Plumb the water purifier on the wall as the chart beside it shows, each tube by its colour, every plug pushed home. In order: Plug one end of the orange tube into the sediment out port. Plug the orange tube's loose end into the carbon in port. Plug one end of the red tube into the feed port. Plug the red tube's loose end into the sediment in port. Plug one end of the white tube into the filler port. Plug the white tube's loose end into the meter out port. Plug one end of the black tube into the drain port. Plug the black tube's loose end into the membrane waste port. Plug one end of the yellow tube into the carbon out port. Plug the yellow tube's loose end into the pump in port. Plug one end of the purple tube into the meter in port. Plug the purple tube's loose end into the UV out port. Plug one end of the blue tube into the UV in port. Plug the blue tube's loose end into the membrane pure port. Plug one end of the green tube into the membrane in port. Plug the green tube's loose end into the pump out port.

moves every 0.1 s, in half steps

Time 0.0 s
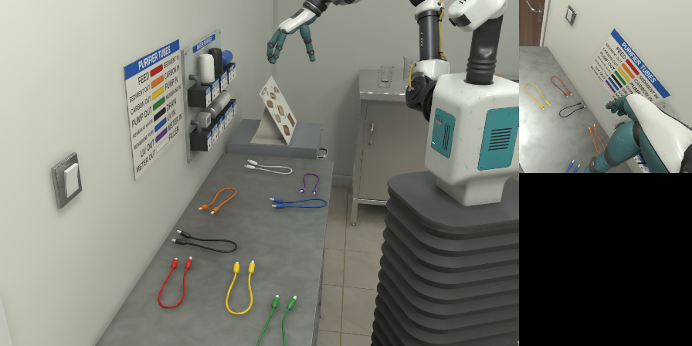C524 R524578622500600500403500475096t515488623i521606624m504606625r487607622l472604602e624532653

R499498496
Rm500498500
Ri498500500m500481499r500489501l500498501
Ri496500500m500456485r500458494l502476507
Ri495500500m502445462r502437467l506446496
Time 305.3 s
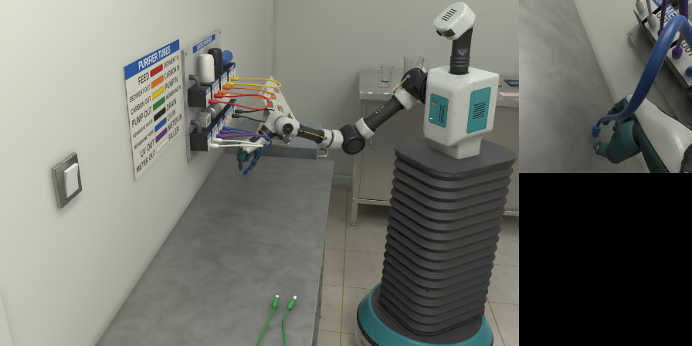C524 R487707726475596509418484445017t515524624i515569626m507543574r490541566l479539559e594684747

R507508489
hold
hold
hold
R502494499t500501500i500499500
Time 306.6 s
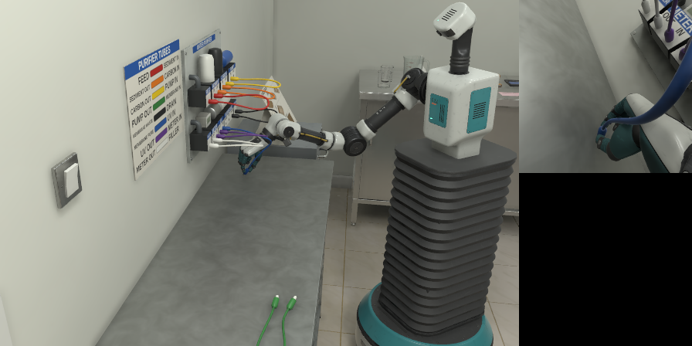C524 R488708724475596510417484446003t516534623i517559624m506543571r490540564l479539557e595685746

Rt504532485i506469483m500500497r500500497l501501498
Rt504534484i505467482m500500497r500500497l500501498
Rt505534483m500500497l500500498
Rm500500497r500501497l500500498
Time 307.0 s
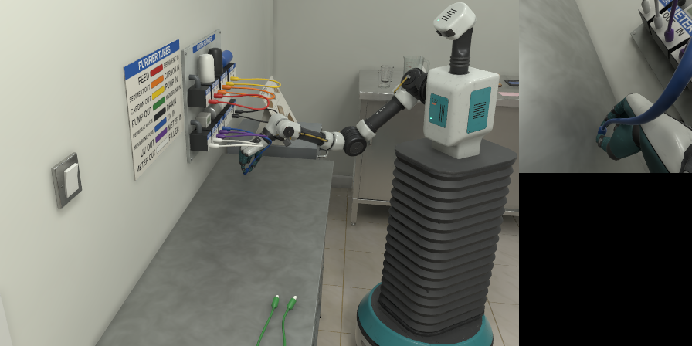C524 R488708724475596510417484446001t515534623i516558624m507543567r490540560l479540554e595685746

Rt505536482i507465481m500500497l500501498
hold
Ri507465480m500501498r500501498l500501498
hold
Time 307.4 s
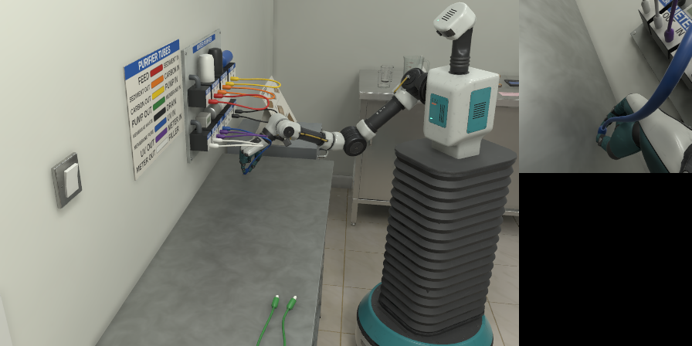C524 R488708724475596510417484446001t516535623i516559625m507544564r490541557l478541552e595685746

hold
R512470501m500501499r500501499l500501500
R522442502500498502500
R527416509504492509500
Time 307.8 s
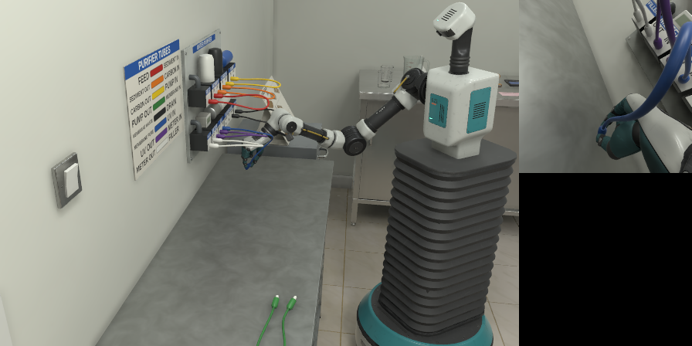C524 R490701725474596510418483445002t516535623i516559625m507545563r490542556l478542551e595685748

R525410517508486518500
R514416526515478531500
R506428533519470540500
R503436528522466543500
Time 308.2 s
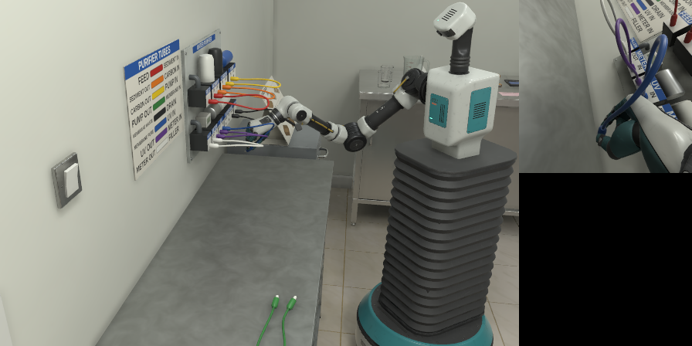C524 R491685731450586513434473430002t516535623i516559625m507545563r490542556l478542551e597685759

R507434520524464545500
R512436509524464545500
R512436501524466543500
R507436496525468541500
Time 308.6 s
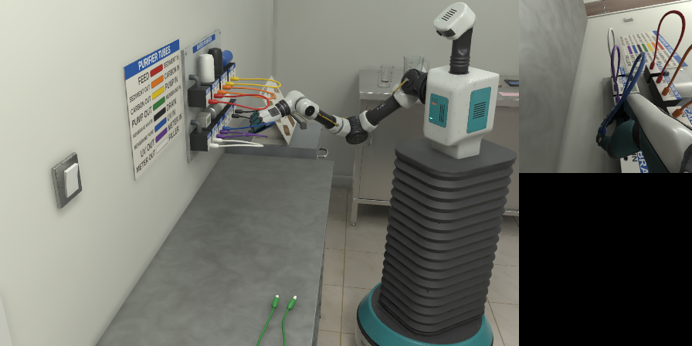C524 R492671732423563510464470412002t516535623i516559625m507545563r490542556l478542551e602683774

R498440493521470538500
R475456500515478529500
R453474505508488517500
R445486505502494507500
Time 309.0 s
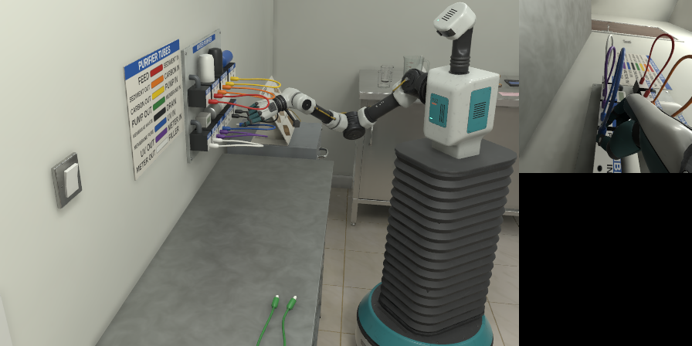C524 R485663732412548505481474405002t516535623i516559625m507545563r490542556l478542551e600679777

R454490501
R476494498500498500500
hold
hold
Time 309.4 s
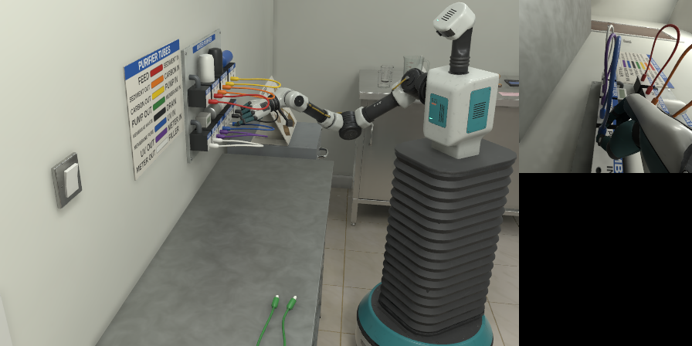C524 R480663732412548504482474405002t516535623i516559625m507545563r490542556l478542551e595677772

hold
hold
hold
R502496499
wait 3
R499494498
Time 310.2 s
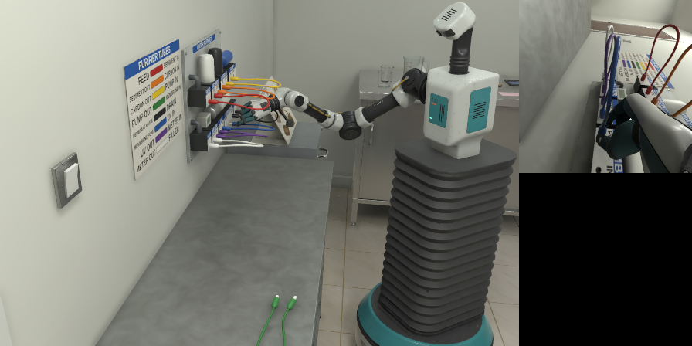C524 R480663732412548504482474405002t516535623i516559625m507545563r490542556l478542551e595677772

R497492497
R497492497
R497494497
R494496499
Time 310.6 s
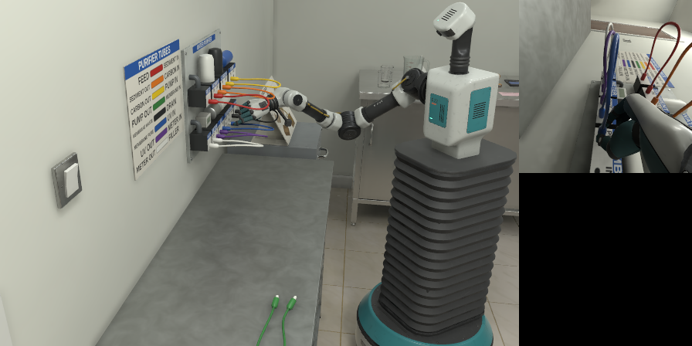C524 R478662732412548503482474405002t516535623i516559625m507545563r490542556l478542551e594677770

R494496500
R493496502
R493494502
R496496501500498502500
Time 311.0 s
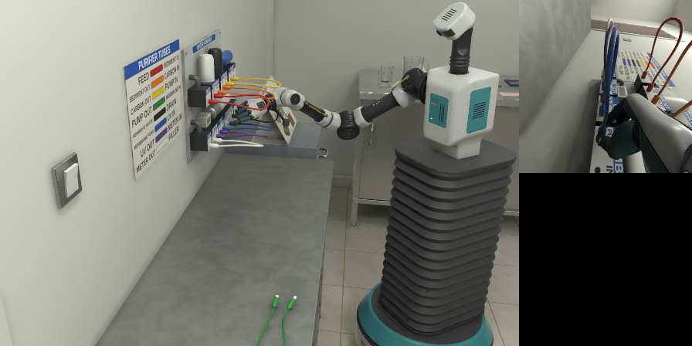C524 R476662733412547503482474405002t516535623i516559625m507545563r490542556l478542551e593676769

R498498501501494504500
R497498503500494506500
R497498505501494504500
hold
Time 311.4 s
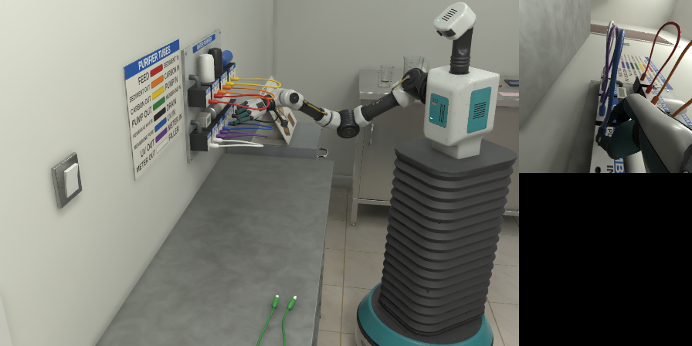C524 R475663733411545500487474404002t516535623i516559625m507545563r490542556l478542551e592675771

hold
hold
hold
hold
R495496503
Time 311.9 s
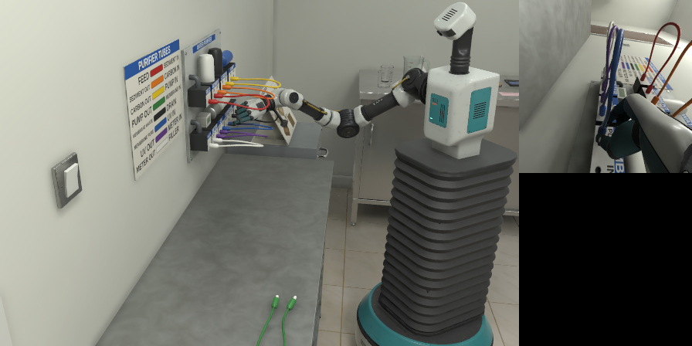C524 R475663733411545499487474404002t516535623i516559625m507545563r490542556l478542551e592675771

R491496502
R489498503
R489498503
R486498505
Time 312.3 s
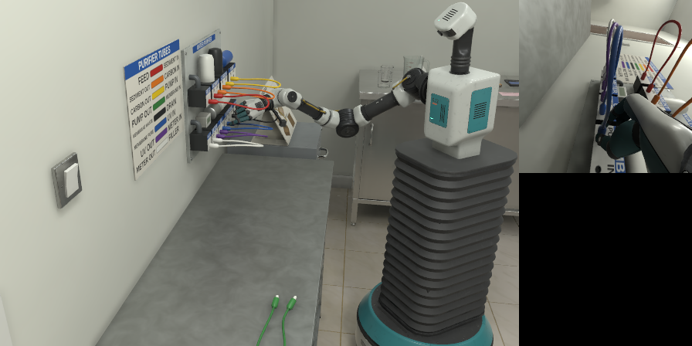C524 R474663733411545499488474404002t517535623i516559625m507545563r490542556l478542551e591674770

R486498505t502535482r499501500
R484500504
R484500506
hold
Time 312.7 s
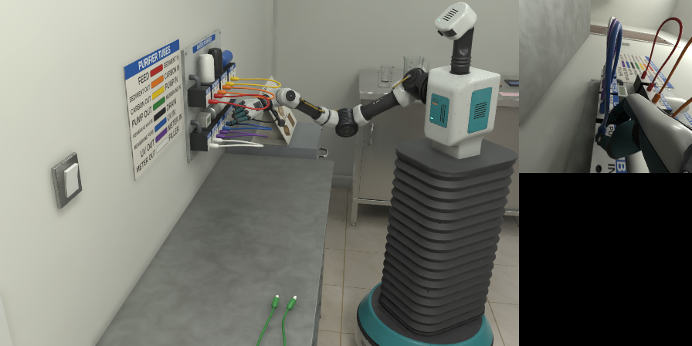C524 R473663734411545499488474404002t517535623i516559625m507545563r489543556l478542551e590673769

Rt503535482
R498498501
R502498500
R506498500
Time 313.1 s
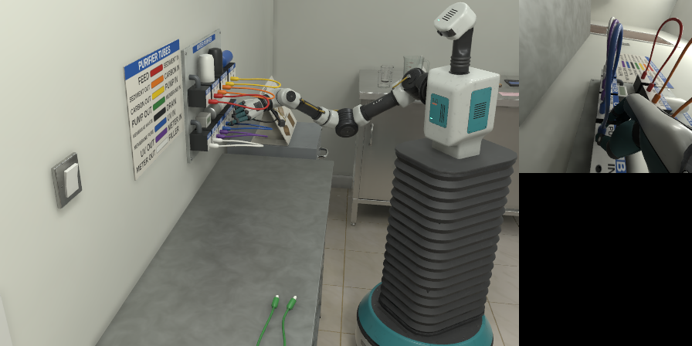C524 R473663733411545499488474404002t517535623i516559625m507545563r489543556l478542551e591674769

R511496499
hold
R509496498
hold
hold
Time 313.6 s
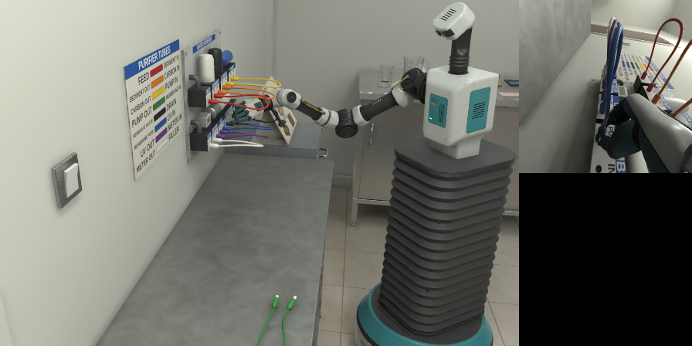C524 R473663733410545500487474404002t517535623i516559625m507545563r489543556l478542551e591674770

R504496499500500500500t502519493i504480492
R500496500t501500500i500499500
R500496500t500498500i499502500
Rt499496500i497504500
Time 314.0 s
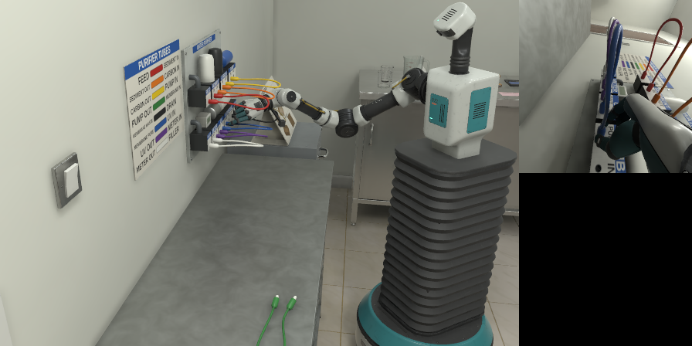C524 R473663734410545500487474404006t517533624i516562625m507545563r489543556l478542551e591674770

Rt499492500i499508500m500500502r500499502l500499501
R504494501t498492500i499509499m500498506r500500504l501497503
R523480508i500505500m500499504r500499504l500499503
R546466516500502500500i500501500m500499507l501499505
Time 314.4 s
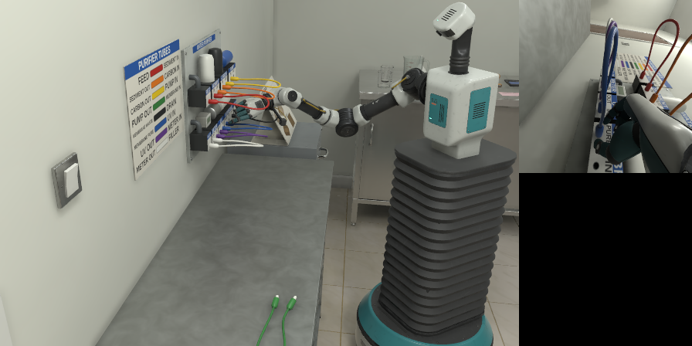C524 R475661735411545500487474404017t516525624i515570625m507544568r490542560l478540554e592674771

R576464509502502500500t500500501m500500506r501497504l501499504
R601470491504500499500t500500501r501498504l501499504
R622472467506500500500
R630472450511504499500m499500501r500500502l500500502
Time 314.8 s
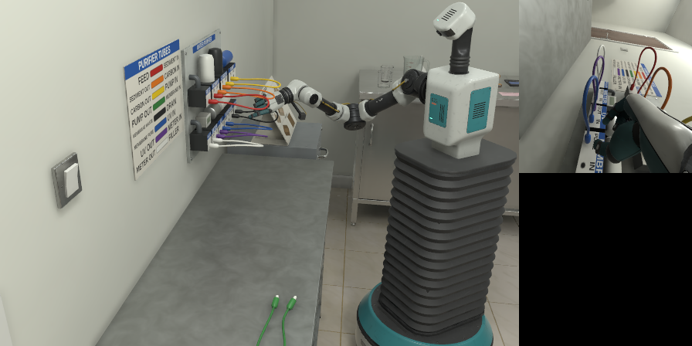C524 R496655733411545502486477404017t515525625i515569625m507544573r491540564l479539559e602673788

R621478454513514499500r500500502
R602482472514526502500
R581488500510540501500
R562492524507552498500
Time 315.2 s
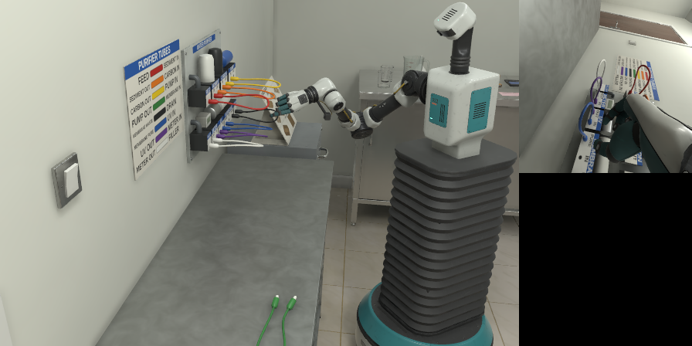C524 R516652730413544524466485407017t515525625i515569625m506544574r491540566l479539560e609681785

R557502537503556488500
R561512536501556482500
R565518529498550477500
R564520516494540476500
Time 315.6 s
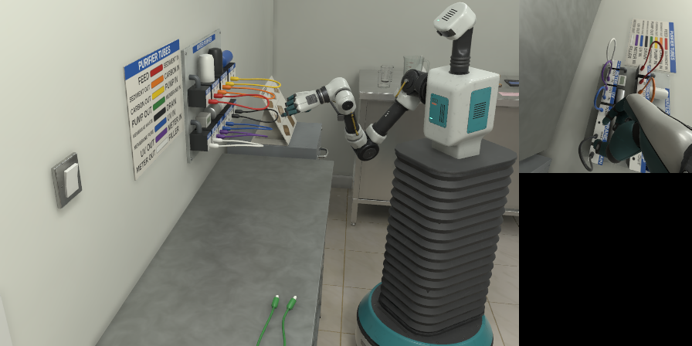C524 R529656739433554552434491425017t515525625i515569625m506544574r491540566l479539560e610695757

R556518508493530478500
R547514502494522482500
R529508499497514489500
hold
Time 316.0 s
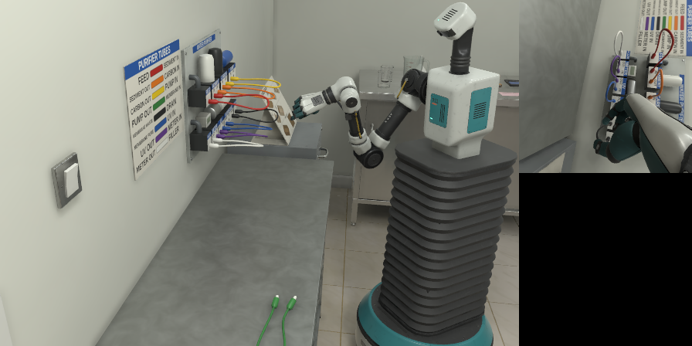C524 R537659740446562558424495435017t515525625i515569625m506544574r491540566l479539560e611697742

hold
hold
B501501500
B503504501
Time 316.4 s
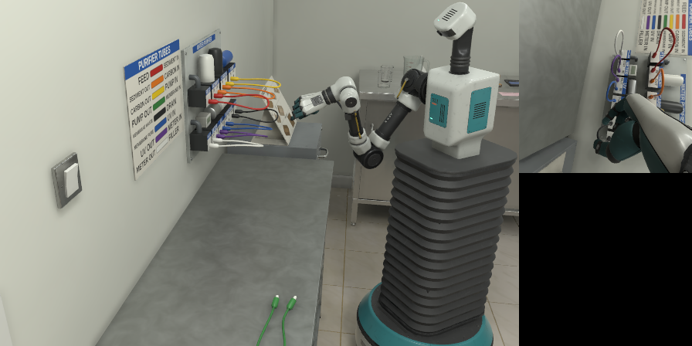C524 R537659740447562558424496435017t515525625i515569625m506544574r491540566l479539560e611697741

B507508502
R502496492500500500500 B512513502
B516518503
R500498494 B520523504
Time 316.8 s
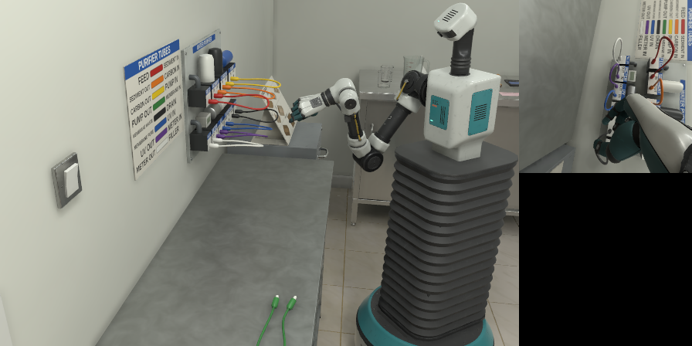C524 R535659731446562557425495434017t515525625i515569625m506544574r491540566l479539560e609697733

B524526506
B528530506
B530534507
B533538507
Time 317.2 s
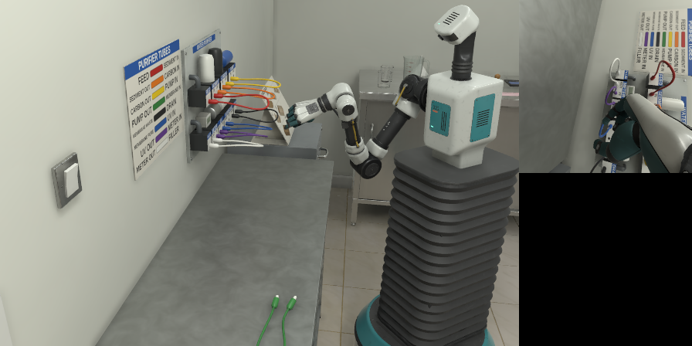C524 R529659711445562556426495433017t515525625i515569625m506544574r491540566l479539560e604697716

B537542508
B539544509
B542547510
B544549510
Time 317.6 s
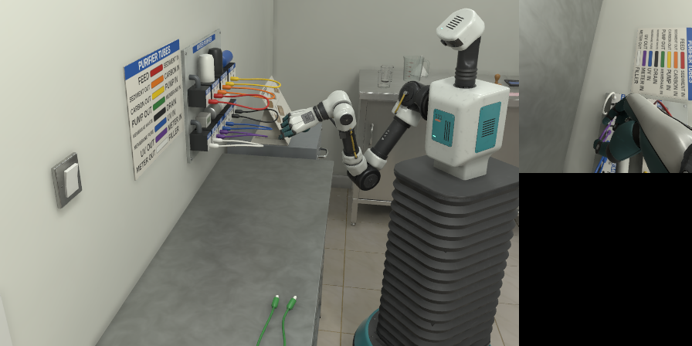C524 R522659682444562555428495431017t515525625i515569625m506544574r491540566l479539560e597697690

B545551510
B547553510
B549556511
B549556511
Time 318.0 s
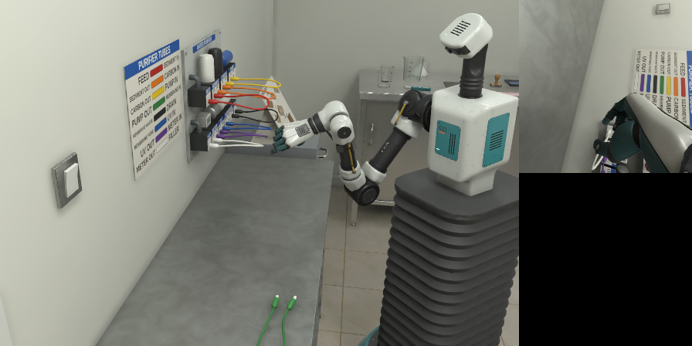C524 R515659647442562553430496429017t515525625i515569625m506544574r491540566l479539560e590697659

B550557511
B550556511
B551557511
B550556511
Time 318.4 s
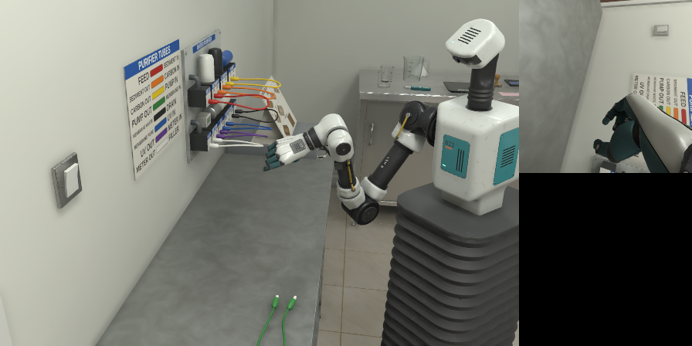C524 R509659611441562551432496427017t515525625i515569625m506544574r491540566l479539560e583697626

B549556511
B548555511
B547553510
B545550510
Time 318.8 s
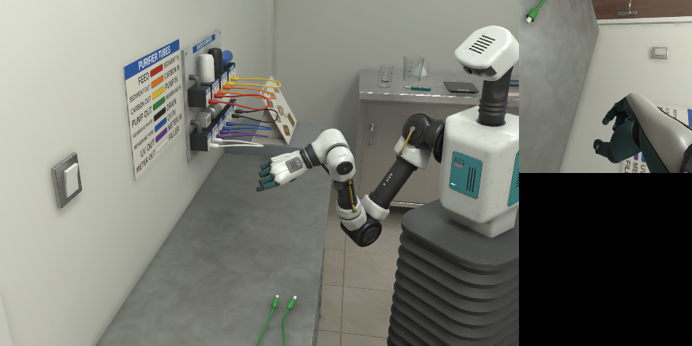C524 R504659576439562549434496425017t515525625i515569625m506544574r491540566l479539560e578697593

B543549510
B540545509
B537542508
B535539507
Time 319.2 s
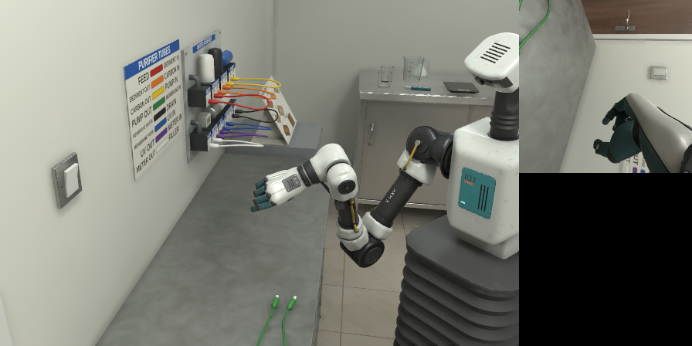C524 R501659547438562548436496423017t515525625i515569625m506544574r491540566l479539560e574697565

B531535507
B528531506
B525528506
B522524505
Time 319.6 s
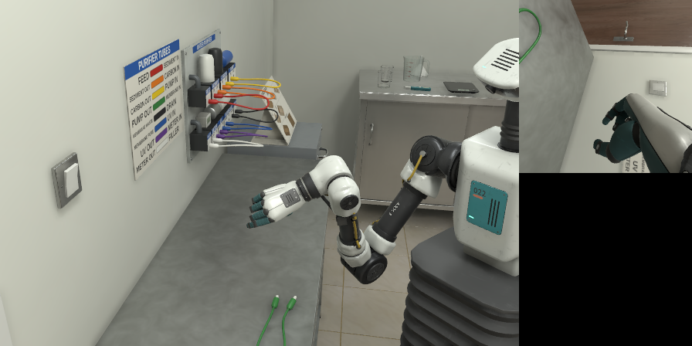C524 R499659528437562547438496422017t515525625i515569625m506544574r491540566l479539560e572697546

B517520504
B513515503
B509510502
B505505501
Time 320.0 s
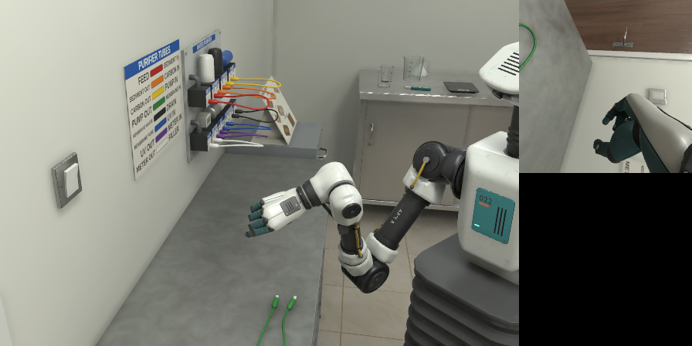C524 R499659519437562546438496421017t515525625i515569625m506544574r491540566l479539560e571697536

hold
hold
hold
hold
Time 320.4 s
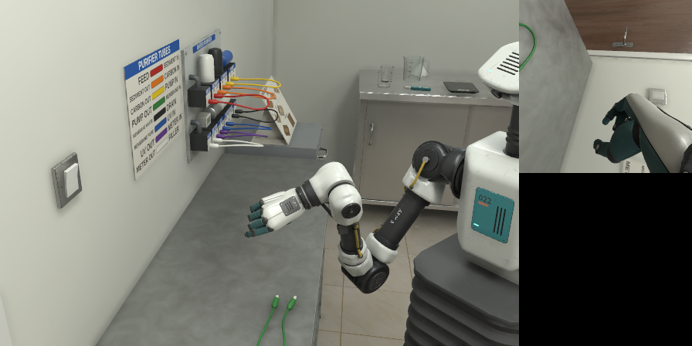C524 R499659519437562546439496421017t515525625i515569625m506544574r491540566l479539560e571697535

hold
R500510502499512496500
R498528510496524491500
R497544514493536486500
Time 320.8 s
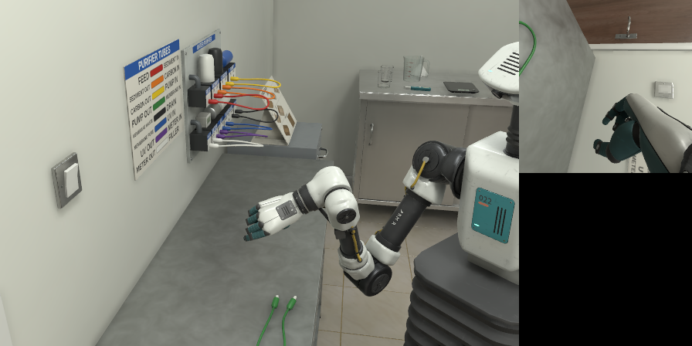C524 R498663520445566552430497429017t515525625i515569625m506544574r491540566l479539560e572698533

R498554516494546484500
R503562513494554482500
R510568511498558483500
R517564504502560486500
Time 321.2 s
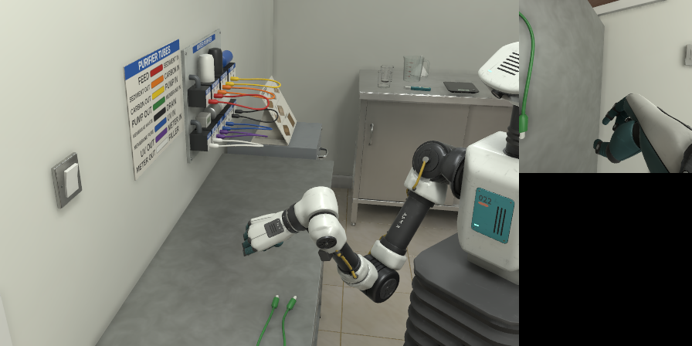C524 R500677524476572565408506460017t515525625i515569625m506544574r491540566l479539560e576699527

R525564498507562489500
R534558490512560493500
R540554481517558496500
R547546471522554502500
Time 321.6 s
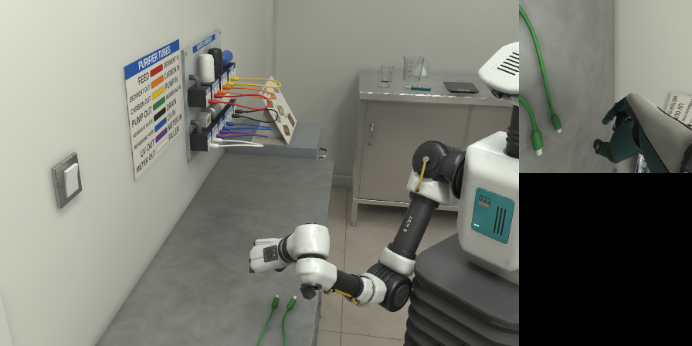C524 R508690522510566574401511503017t515525625i515569625m506544574r491540566l479539560e581698518

R544536464527548507500
R520522470517532513500
R494514482506516516500
R489524495499504512500
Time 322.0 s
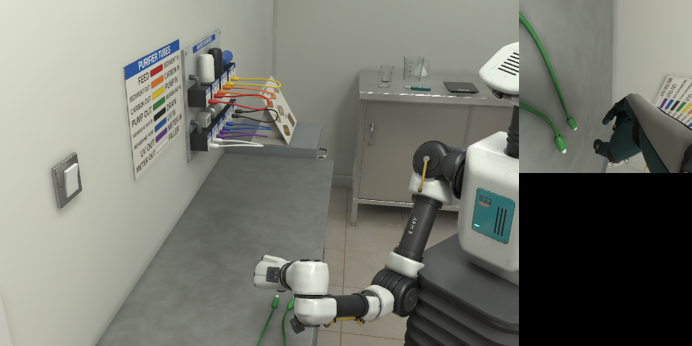C524 R511695517519560578403501523017t515525625i515569625m506544574r491540566l479539560e585697512

R498538500
R504530501
hold
hold
hold
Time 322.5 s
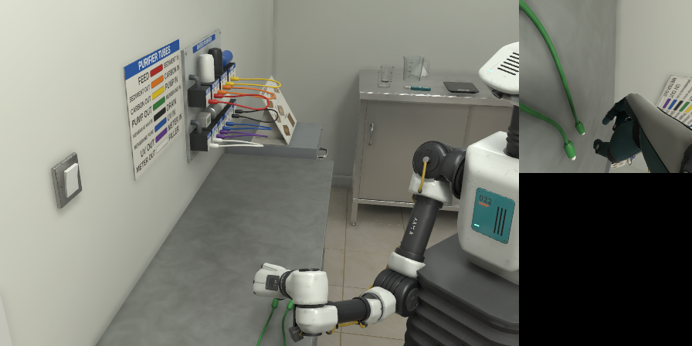C524 R511700517518561577403500523017t515525625i515569625m506544574r491540566l479539560e587699513

R503516505
R504536509502500500500
R505548512
R504546509
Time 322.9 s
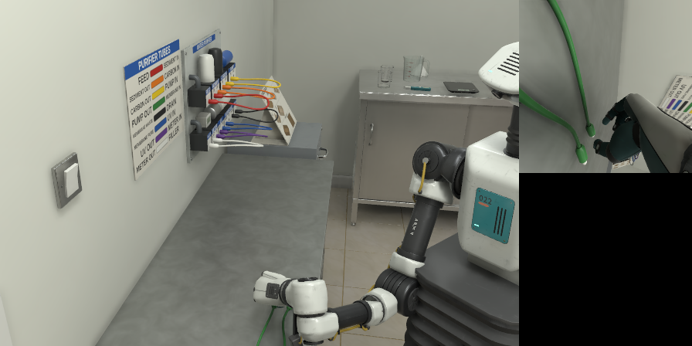C524 R511708519518560578403500523017t515525625i515569625m506544574r491540566l479539560e588700516

R505538505
R505528503
R503512503500500500500
hold
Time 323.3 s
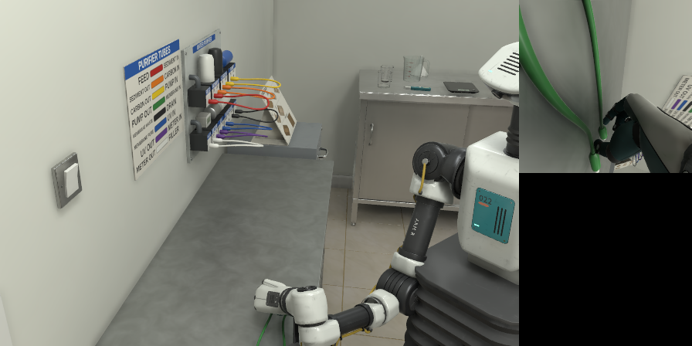C524 R511713519518560578403500523016t515525625i515569625m506544574r491540566l479539560e590701518

hold
Rt500501500
Rt501509498i501493498r500500499l500500499
Rt502519495i502482495m500500497r500500497l501500497
Rt502524492i503477493
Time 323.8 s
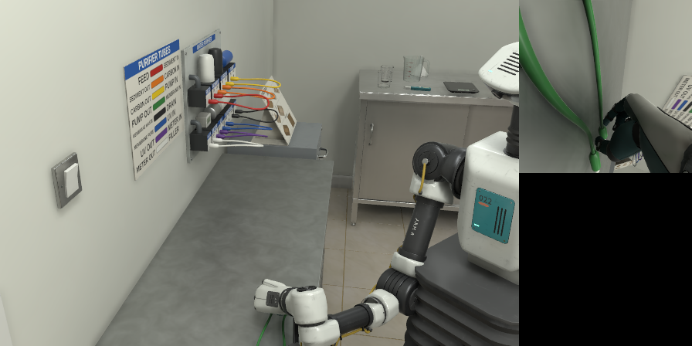C524 R511713519519560578403500523004t516533623i516562623m506544573r491540565l479539559e590701518

Rm500500497r500500497l501500497
R502496499t501516495i502486495m500500497r500500497l500500497
Rt502516494i502485494m500500497
Rt502518493i502483493m500500497r500500497l500501498
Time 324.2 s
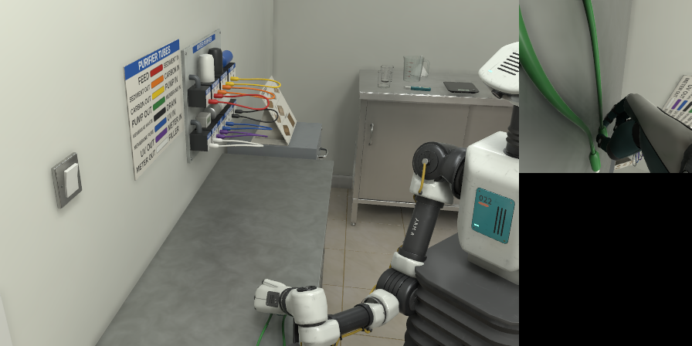C524 R511713519519560578403500523002t515535623i516560624m506544569r491540561l479539555e590701518

Rt502522492i503479492m500500497r499500497l501501498
Rt502522491i504478491m500500497l500501498
Rt502523491i504477491m500500497r500501498l500501498
Rt503525490i505476490
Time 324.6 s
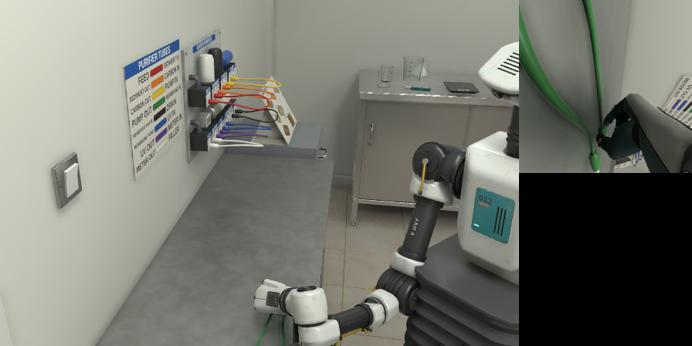C524 R511713519518560578403500523001t515535623i517560624m506544565r490540558l479541552e590701518

Ri503475489m500501498l500501499
Rt504529487i504472486r499501499l500501499
Rt505530486i506471485
Rt505533484i505468483r500501499
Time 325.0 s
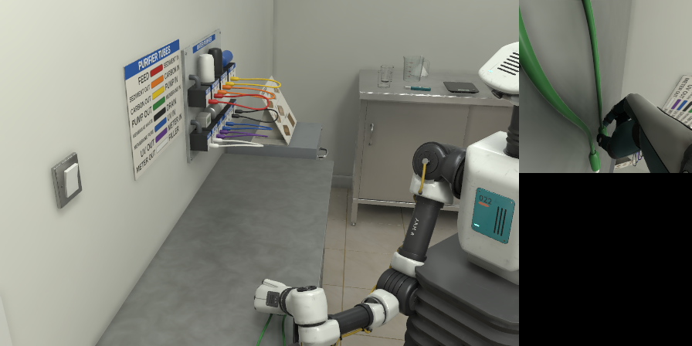C524 R511713519518560578403500523001t515536623i516560624m506545563r490541557l478542551e590701518

Ri506467482r500502499
Rt506534483
Rt506534482i507466481
R502492500t506535482
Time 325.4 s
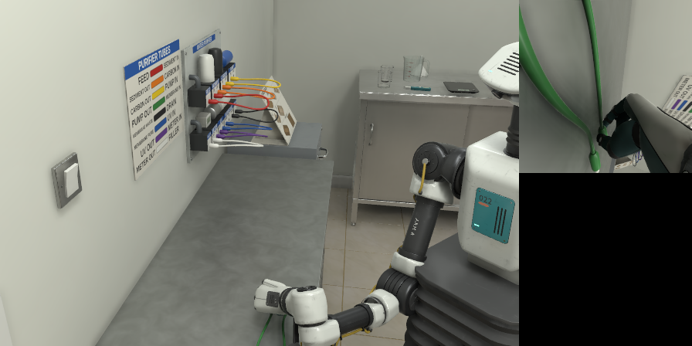C524 R511713519518560578403500523001t515536623i516560624m506545563r490543556l478542551e590701518

R500470500
R496440499
R495410505505502503500
R490398514511504505500
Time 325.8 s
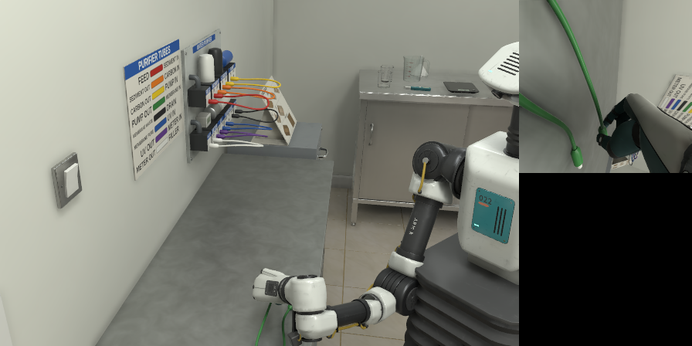C524 R510703520518559579403499523001t515536623i516560624m506545563r490543556l478542551e587700516

R470420528519506513500
R447444530522508520500
R439432505508502518500
R442398475486494513500
